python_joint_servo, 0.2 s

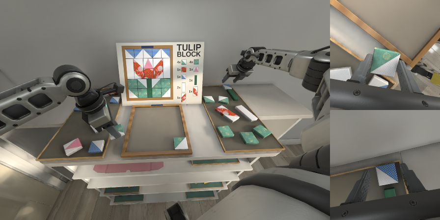R joints 97 71 -114 48 -77 49 1, 509 -676 58, 45 -21 -87, -43 -91 0, 58. L joints 79 20 -79 95 84 -87 -16, 435 0 69, 1 -19 -98, -100 -1 0, 48. Torso joints 331. Base. Head -27 43. Camera 114 -38 410, 65 -34 -68, -46 -89 0
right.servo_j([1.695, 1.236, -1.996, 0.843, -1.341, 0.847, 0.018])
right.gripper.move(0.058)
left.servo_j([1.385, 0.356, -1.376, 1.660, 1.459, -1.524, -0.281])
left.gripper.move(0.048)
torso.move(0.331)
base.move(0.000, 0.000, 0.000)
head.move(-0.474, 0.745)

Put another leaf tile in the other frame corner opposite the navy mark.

left.servo_j([1.359, 0.283, -1.397, 1.711, 1.477, -1.529, -0.480])
left.gripper.move(0.036)
head.move(-0.471, 0.746)
